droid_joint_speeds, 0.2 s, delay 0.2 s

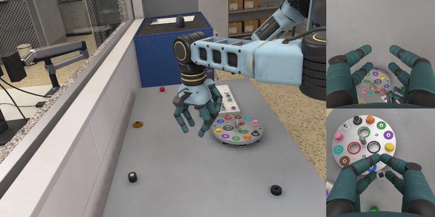R joints 34 24 -36 89 78 -97 13, 431 -57 74, -30 57 -76, 89 46 0, 0, tips 19 -7 130, 19 7 130, -19 16 131, -19 -14 131. L joints 86 38 -90 92 -94 88 22, 507 153 145, 0 1 -100, 84 -54 0, 30, tips 18 23 131, 19 -23 131, -19 -22 131, -19 23 131. Torso joints 657. Base. Camera 540 767 531, 7 -88 -46, -99 -2 -11

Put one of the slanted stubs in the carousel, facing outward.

[0.30, -0.31, -0.29, -0.48, 0.01, -0.24, -0.56, 1.00, 0.000, 0.000, 0.000, 0.000, 0.000, 0.000, 0.000, 0.000, 0.000, 0.000, 0.000, 0.000, 0.00, 0.00, 0.00, 0.00, 0.00, 0.00, 0.00, 0.73, 0.000, 0.000, 0.000, 0.000, 0.000, 0.000, 0.000, 0.000, 0.000, 0.000, 0.000, 0.000, -0.001, 0.000, 0.000, 0.00]
